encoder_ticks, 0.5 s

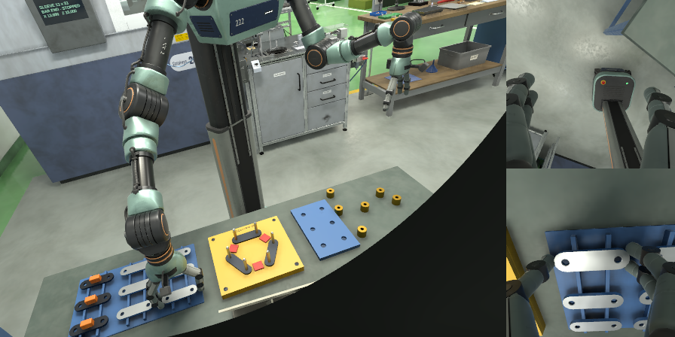R joints 9 44 42 49 -65 86, 354 -637 23, 0 0 -100, -51 -86 0, 84, tips 0 -52 146, 12 50 147, -12 49 146. L joints 18 4 97 5 -115 91, 497 260 210, 0 0 -100, 0 -100 0, 126, tips 0 75 145, 12 -74 147, -12 -74 147. Torso joints 945. Base. Camera 843 -761 680, -61 54 -58, 73 67 -14
2152,2546,2524,2606,1313,3024,84,0,-52,146,12,50,147,-12,49,146,2251,2097,3153,2100,740,3079,126,0,75,145,12,-74,147,-12,-74,147,945,0,0,2048

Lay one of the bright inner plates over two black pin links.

2094,2578,2625,2635,1280,3080,67,0,-39,146,12,40,147,-12,37,146,2250,2098,3155,2101,740,3079,126,0,75,145,12,-74,147,-12,-74,147,945,0,0,2048
